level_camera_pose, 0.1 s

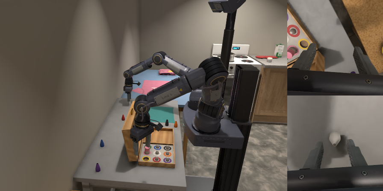R -120 727 1678, 0 100 0, -11 0 -99, 44. L -4 601 814, 0 100 -1, -65 0 -76, 70. Base. Camera 783, 0 38 92, 100 0 0
R470682670500600500489500401044 L499650453500600499435500424070 B500500500

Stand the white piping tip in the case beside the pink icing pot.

R470688670500600500489500401044 L499651453
